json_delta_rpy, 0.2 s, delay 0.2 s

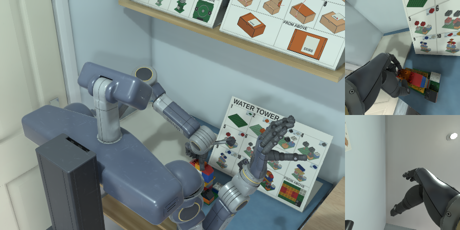R 294 -416 530, 53 -74 42, -13 41 90, 96, tips 15 -12 123, 21 106 124, 4 106 125, -13 107 122, -28 104 102. L 430 -26 131, 0 0 -100, -70 -71 0, 19, tips 17 -23 106, 17 -70 107, 6 -43 70, -10 -41 61, -22 -40 55. Base. Camera -584 -744 1229, 62 53 -58, 65 -76 1

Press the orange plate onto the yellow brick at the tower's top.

{"left": {"position": {"x": 0.8, "y": 0.5, "z": 7.6}}}
